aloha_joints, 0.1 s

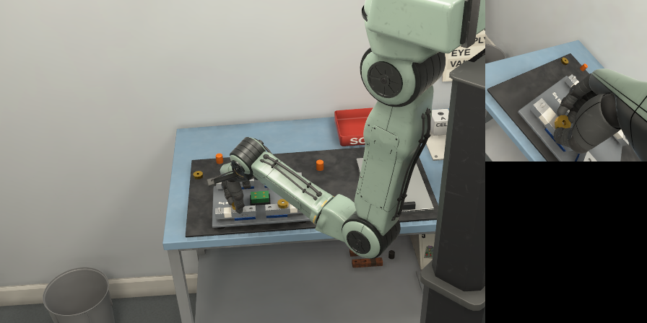R joints -5 2 105 -20 -76 32, 579 -13 81, -2 -2 -100, 88 -47 -1, 20, tips 19 35 148, 31 75 150, 8 74 149, -14 52 67. Torso joints 740. Base. Camera -502 911 1222, 61 -54 -58, -70 -71 -8
[-0.083, 0.029, 1.838, -0.357, -1.332, 0.553, 0.17, 0.019, 0.035, 0.148, 0.031, 0.075, 0.150, 0.008, 0.074, 0.149, -0.014, 0.052, 0.067, 0.740, 0.000, 0.000, 0.000]

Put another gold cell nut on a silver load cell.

[-0.084, 0.026, 1.839, -0.357, -1.332, 0.554, 0.17, 0.020, 0.035, 0.148, 0.031, 0.076, 0.150, 0.007, 0.075, 0.149, -0.014, 0.052, 0.067, 0.740, 0.000, 0.000, 0.000]
